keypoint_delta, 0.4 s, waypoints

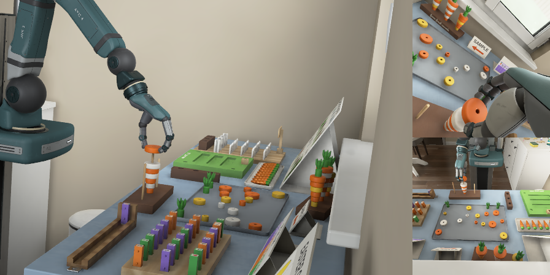R -103 362 1780, 0 100 0, 87 0 -49, 41, tips 15 19 124, 24 75 125, 7 75 125. Base. Camera 515, 2 18 98, 100 -10 0

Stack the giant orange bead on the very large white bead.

R500508500512500493488500507t501512498i498493499m500494498 B500500500
